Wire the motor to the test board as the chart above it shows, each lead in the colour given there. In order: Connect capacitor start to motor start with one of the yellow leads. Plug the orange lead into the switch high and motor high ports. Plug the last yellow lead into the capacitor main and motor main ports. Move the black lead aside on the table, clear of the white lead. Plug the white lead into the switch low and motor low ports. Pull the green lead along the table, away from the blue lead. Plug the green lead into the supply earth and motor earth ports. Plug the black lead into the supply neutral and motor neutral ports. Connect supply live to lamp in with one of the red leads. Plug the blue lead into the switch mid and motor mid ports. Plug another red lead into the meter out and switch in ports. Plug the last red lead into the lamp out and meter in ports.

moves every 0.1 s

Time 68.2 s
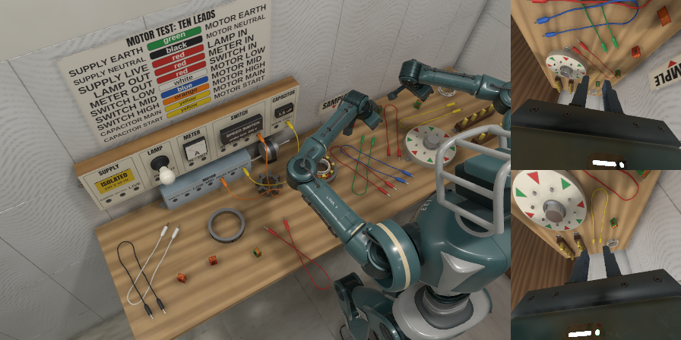C556 R651769518548582531445501584026e692720466 L604774489548582532445500584026e533738412

B509460486
B509460486
B510460487
B510460488
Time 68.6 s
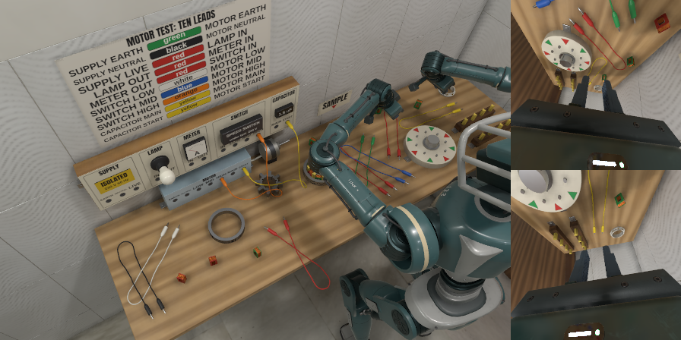C556 R672769527549582529449501586026e711720474 L625774500549582530448500586026e550738426

B510461488
B509462487
B508463488
B508465488
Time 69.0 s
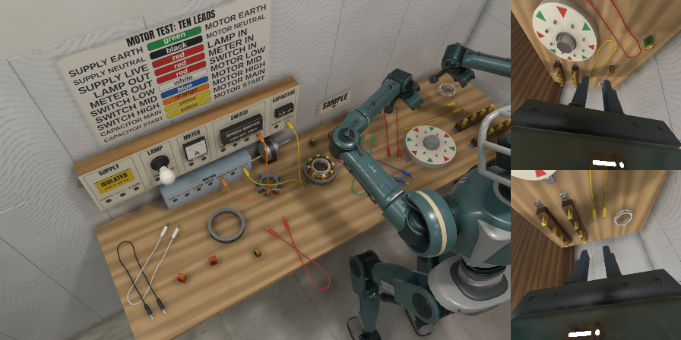C556 R693769535550582527452501588026e729720480 L644774510550582528452500588026e566738439

B508466489
B508467489
B508469490
B507471491
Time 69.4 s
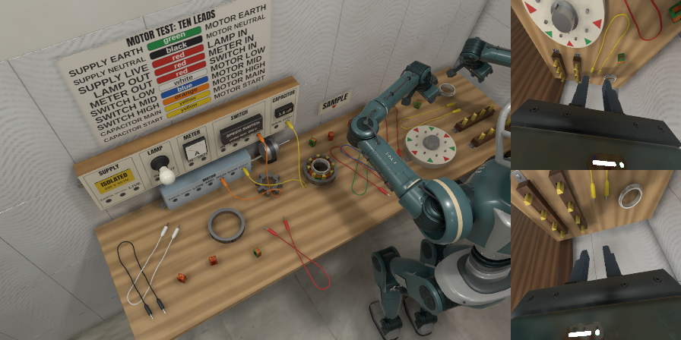C556 R711769541551582525455501589026e745720486 L661774518551582526455500589026e581738450

B507473491
B506475492
B506477492
B505479493
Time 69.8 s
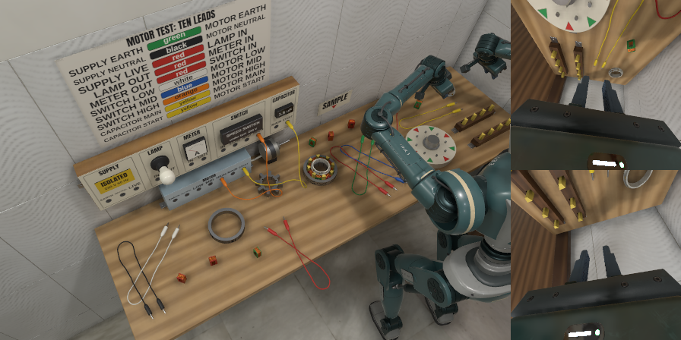C556 R723769546552582524457501590026e757720489 L673774523551582525456500590026e592738457

B505481494
L500500500 B504483495
B503486496
B503489496
